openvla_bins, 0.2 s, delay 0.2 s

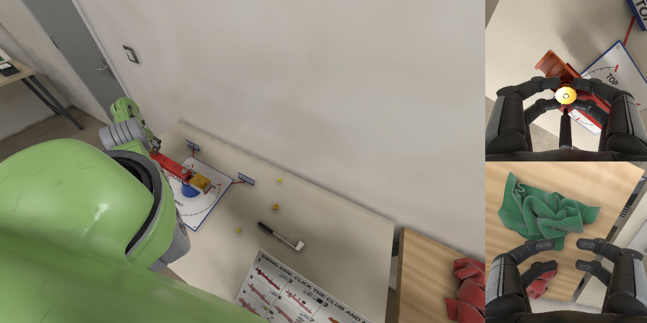R 653 581 373, 0 61 79, -98 -17 13, 28, tips 18 -22 130, 18 22 130, -18 22 130, -18 -22 130. L -461 -49 897, 0 62 79, 98 -16 12, 15, tips 18 15 130, 18 -15 131, -18 -15 130, -18 15 131. Base. Camera 845, 0 -61 -79

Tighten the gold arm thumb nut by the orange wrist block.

128 128 128 128 128 128 57 128 128 128 128 128 128 128 128 128 128 128 128 128 128 128 127 79 63 30 128 128 128 128 128 128 128 128 128 128 128 128 128 128 128
